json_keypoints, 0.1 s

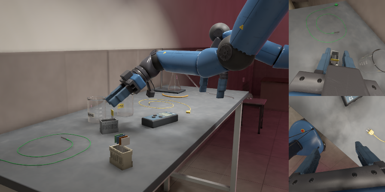R 499 11 121, 7 4 -100, 97 -23 6, 94. L 633 378 111, 19 77 -61, 97 -24 0, 35. Base. Camera -133 842 302, 77 -61 -19, -62 -78 0
{"right": {"points": [489.9, 5.2, 240.7, 443.2, 23.8, 117.7, 553.9, -2.7, 124.6]}, "left": {"points": [609.8, 285.7, 183.7, 659.5, 371.7, 111.1, 606.7, 384.9, 111.0]}, "base": [0.0, 0.0, 0.000]}

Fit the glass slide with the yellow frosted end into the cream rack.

{"right": {"points": [489.5, 5.3, 240.9, 442.9, 24.0, 117.9, 553.6, -2.5, 124.8]}, "left": {"points": [609.2, 286.2, 182.3, 659.5, 371.7, 109.4, 606.6, 385.1, 109.2]}}
